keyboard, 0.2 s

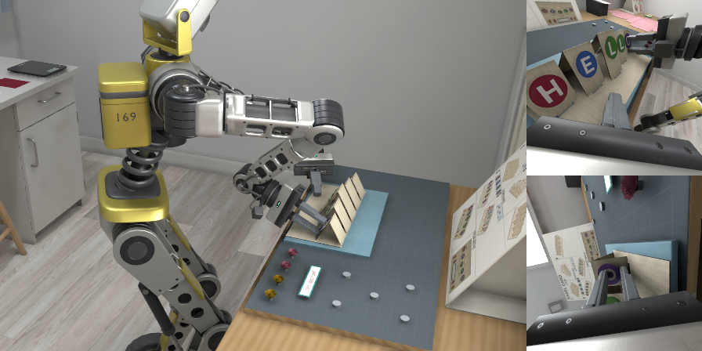R 159 761 1292, 84 38 -40, -38 92 8, 23. L 175 777 1498, 8 44 -90, -100 1 -8, 0. Base. Camera 817, 1 44 90, 100 -3 0

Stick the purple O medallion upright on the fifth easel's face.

R> s1 i1
